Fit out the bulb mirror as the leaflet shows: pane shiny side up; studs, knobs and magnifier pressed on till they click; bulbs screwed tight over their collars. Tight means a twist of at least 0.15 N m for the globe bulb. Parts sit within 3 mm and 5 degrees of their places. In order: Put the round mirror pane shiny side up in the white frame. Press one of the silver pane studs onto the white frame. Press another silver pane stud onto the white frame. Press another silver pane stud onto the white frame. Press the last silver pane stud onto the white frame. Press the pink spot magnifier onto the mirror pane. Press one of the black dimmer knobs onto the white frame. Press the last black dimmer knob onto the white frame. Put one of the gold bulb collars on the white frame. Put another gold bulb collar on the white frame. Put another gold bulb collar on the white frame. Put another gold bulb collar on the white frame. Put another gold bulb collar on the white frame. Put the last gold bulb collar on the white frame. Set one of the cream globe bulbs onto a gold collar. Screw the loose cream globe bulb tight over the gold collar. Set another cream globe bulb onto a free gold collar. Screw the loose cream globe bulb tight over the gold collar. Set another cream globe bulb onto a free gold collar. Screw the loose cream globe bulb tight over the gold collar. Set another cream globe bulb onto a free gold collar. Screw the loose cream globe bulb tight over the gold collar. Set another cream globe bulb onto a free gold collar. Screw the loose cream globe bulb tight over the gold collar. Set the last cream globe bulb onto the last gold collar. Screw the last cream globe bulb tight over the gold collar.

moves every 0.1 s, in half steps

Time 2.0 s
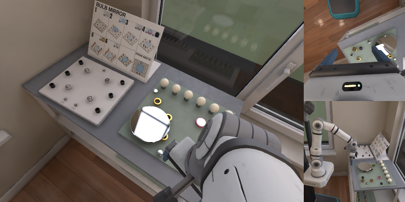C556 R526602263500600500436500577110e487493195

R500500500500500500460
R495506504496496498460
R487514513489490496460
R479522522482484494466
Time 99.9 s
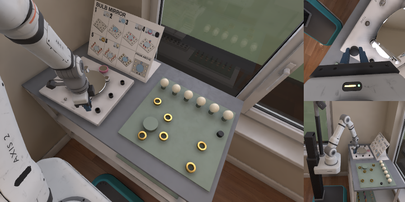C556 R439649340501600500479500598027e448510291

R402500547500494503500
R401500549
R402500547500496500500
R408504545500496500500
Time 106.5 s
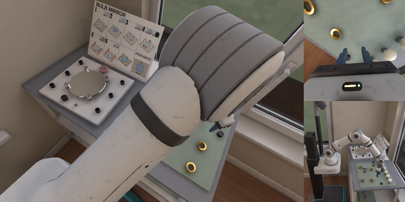C556 R575651322499600500469500595044e518528281

R601512479
R587530481
R562544489
R532546495
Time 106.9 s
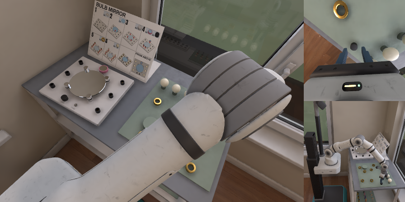C556 R591658319499600500469500595044e528540280

R509536498
R500520500
hold
hold
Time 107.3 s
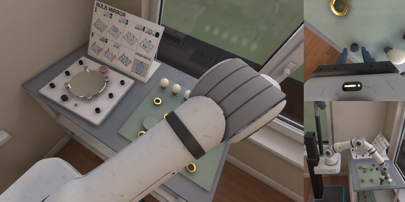C556 R592661319499600500469500595044e530543281

hold
R500500500
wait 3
R497510500
R496520501
R497522500
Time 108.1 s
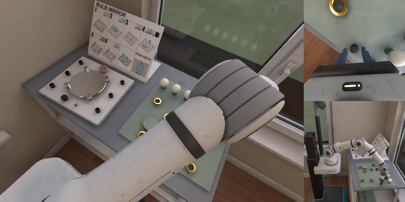C556 R591663319500600500469500595044e531544281

R499518498
R499510498
hold
hold
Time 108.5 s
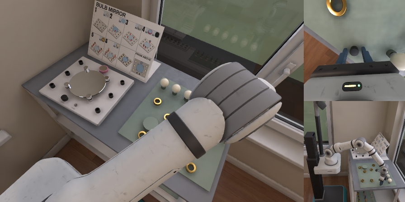C556 R591666319500600500469500595044e531546281

R500500500500500500460
R500500500500500500460
R500500500500500500460
R500498500502500499460
R500498500502500499466
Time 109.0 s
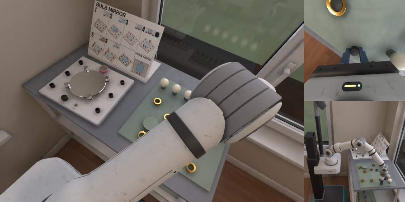C556 R591666319500600500469500595028e531545281

hold
hold
hold
R497484500
R496456501
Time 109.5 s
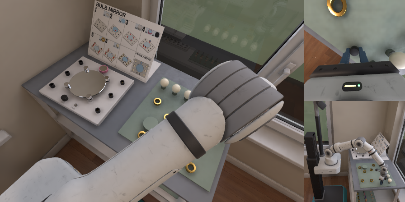C556 R591664319500600500469500595027e531544281

R478432502
R452426507500498500500
R423440513
R406466516
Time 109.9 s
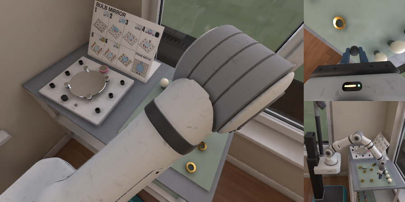C556 R579650321501600501469500595027e522532280

R396486517498500501500
R391496518
R393500519
R394500518
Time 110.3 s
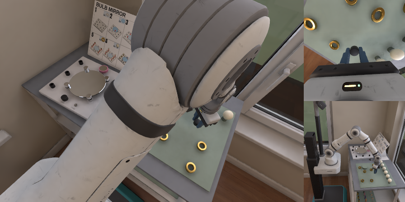C556 R559650324501600500469500595027e510522282

R394500518
R391500518
R391500518
R394500518501498502500
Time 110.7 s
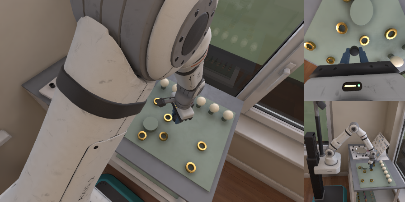C556 R534650328501600500469500595027e499516285

R394500518
R393500519
R393500519
R393500516
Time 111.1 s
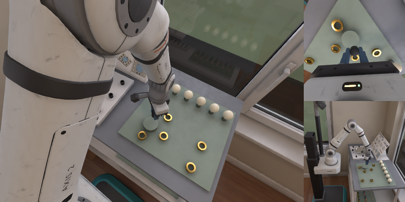C556 R511650332501600500468500595027e487513287

R393500516
R391500518
R393500519
R393500519
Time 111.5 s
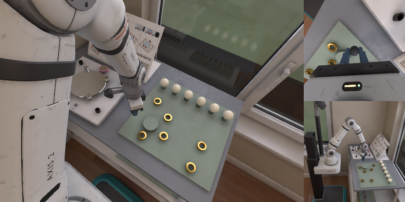C556 R488650336501600500468500595027e475510290

R394500518
R394500518500498503500
R393500519
R393500519
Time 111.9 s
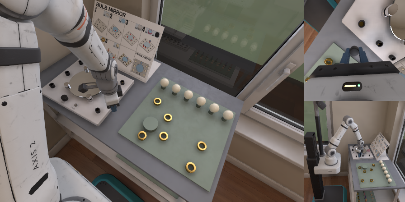C556 R465650340500600500467500594027e462510292

R391500518
R391500518
R393500519
R393498519
